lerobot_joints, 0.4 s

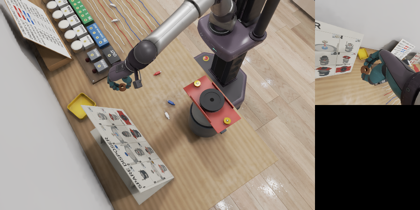R joints -24 37 -11 55 -23 64 54, 697 131 274, 1 0 -100, 85 -52 1, 25, tips 15 24 124, 24 64 125, 6 64 125, -10 43 56, -22 42 51. Torso joints 595. Base. Camera 803 661 1207, -18 -37 -91, -85 53 -5
{"j1.pos": -23.9, "j2.pos": 36.7, "j3.pos": -10.7, "j4.pos": 55.3, "j5.pos": -22.9, "j6.pos": 63.8, "j7.pos": 53.9, "grip.pos": 26, "thumb_x.pos": 15.1, "thumb_y.pos": 23.8, "thumb_z.pos": 124.4, "index_x.pos": 23.6, "index_y.pos": 63.6, "index_z.pos": 124.8, "middle_x.pos": 6.3, "middle_y.pos": 64.3, "middle_z.pos": 125.4, "ring_x.pos": -10.4, "ring_y.pos": 42.8, "ring_z.pos": 56.0, "little_x.pos": -22.1, "little_y.pos": 42.2, "little_z.pos": 51.0, "t1.pos": 595.3, "forward.pos": 0.0, "left.pos": 0.0, "turn_left.pos": 0.0}

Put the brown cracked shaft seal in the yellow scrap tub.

{"j1.pos": -7.4, "j2.pos": 35.0, "j3.pos": -3.6, "j4.pos": 65.3, "j5.pos": -16.8, "j6.pos": 41.2, "j7.pos": 30.4, "grip.pos": 11, "thumb_x.pos": 16.1, "thumb_y.pos": 40.8, "thumb_z.pos": 120.4, "index_x.pos": 22.7, "index_y.pos": 57.8, "index_z.pos": 123.1, "middle_x.pos": 6.1, "middle_y.pos": 55.0, "middle_z.pos": 121.7, "ring_x.pos": -10.2, "ring_y.pos": 42.7, "ring_z.pos": 56.0, "little_x.pos": -21.4, "little_y.pos": 41.4, "little_z.pos": 51.5, "t1.pos": 595.3, "forward.pos": -0.1, "left.pos": 0.1, "turn_left.pos": 0.0}
